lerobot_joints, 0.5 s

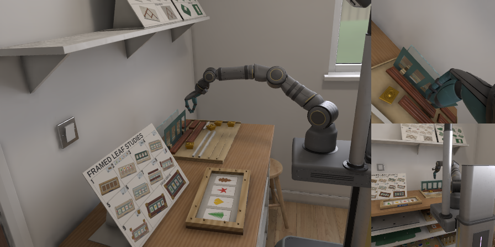R joints 26 50 41 51 -34 51 7, 682 -51 195, 0 0 -100, 100 -1 0, 0, tips 11 35 104, 18 42 105, 4 42 105. Torso joints 558. Base. Camera 199 1364 702, 32 -88 -36, -95 -32 -7
{"j1.pos": 25.5, "j2.pos": 49.8, "j3.pos": 40.6, "j4.pos": 51.2, "j5.pos": -34.2, "j6.pos": 50.5, "j7.pos": 7.3, "grip.pos": 0, "thumb_x.pos": 11.5, "thumb_y.pos": 35.1, "thumb_z.pos": 103.5, "index_x.pos": 18.2, "index_y.pos": 42.0, "index_z.pos": 105.1, "middle_x.pos": 3.5, "middle_y.pos": 41.9, "middle_z.pos": 104.8, "t1.pos": 558.3, "forward.pos": 0.0, "left.pos": 0.0, "turn_left.pos": 0.0}

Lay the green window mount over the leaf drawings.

{"j1.pos": 21.8, "j2.pos": 55.2, "j3.pos": 39.3, "j4.pos": 43.1, "j5.pos": -36.2, "j6.pos": 43.5, "j7.pos": 6.5, "grip.pos": 18, "thumb_x.pos": 12.6, "thumb_y.pos": 23.9, "thumb_z.pos": 104.6, "index_x.pos": 19.3, "index_y.pos": 56.3, "index_z.pos": 107.3, "middle_x.pos": 3.4, "middle_y.pos": 54.9, "middle_z.pos": 105.9, "t1.pos": 558.3, "forward.pos": 0.1, "left.pos": -0.2, "turn_left.pos": 0.0}
